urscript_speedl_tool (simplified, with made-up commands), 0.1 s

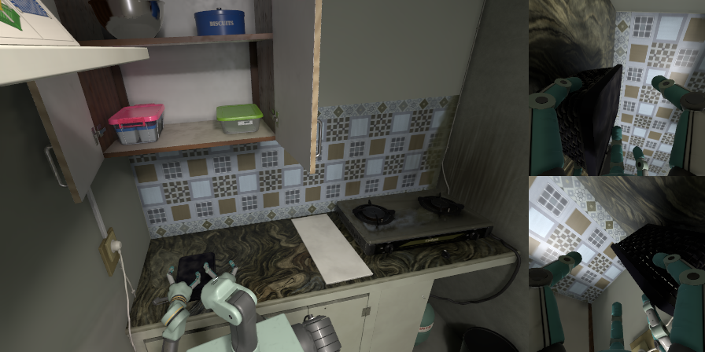R -242 885 904, -42 17 89, -86 23 -45, 111, tips 0 -63 146, 54 34 146, -54 32 146. L -392 888 870, -20 21 96, -59 -81 5, 109, tips 0 63 147, 53 -33 146, -54 -31 146. Base. Camera 1864, -2 43 90, 100 4 0

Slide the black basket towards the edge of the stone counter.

right: speedl(in_tool([0.023, -0.091, -0.055, 0.00, 0.00, 0.00]), a=5)
right: rq_move(54)
right: set_thumb([0.000, 0.000, 0.000])
right: set_index([0.000, 0.000, 0.000])
right: set_middle([0.000, 0.000, 0.000])
left: speedl(in_tool([0.095, 0.076, -0.016, 0.06, -0.22, -0.51]), a=5)
left: rq_move(65)
left: set_thumb([0.000, 0.000, 0.000])
left: set_index([0.000, 0.000, 0.000])
left: set_middle([0.000, 0.000, 0.000])
set_base([0.000, 0.000, 0.00])
